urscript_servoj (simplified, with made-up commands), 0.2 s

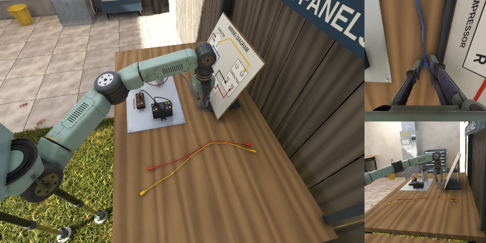R joints -41 101 84 54 85 99 -97, 873 154 889, 3 0 -100, 99 -13 3, 19. Torso joints 572. Base. Camera 541 -371 1522, 25 57 -79, 91 -41 -1
servoj([-0.7191, 1.7605, 1.4677, 0.9474, 1.4842, 1.7343, -1.6852])
rq_move(215)
set_torso([0.572])
set_base([0.000, 0.000, 0.0000])

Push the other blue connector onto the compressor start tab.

servoj([-0.6973, 1.7413, 1.4848, 0.9101, 1.4900, 1.7336, -1.6774])
set_base([0.000, 0.000, 0.0001])
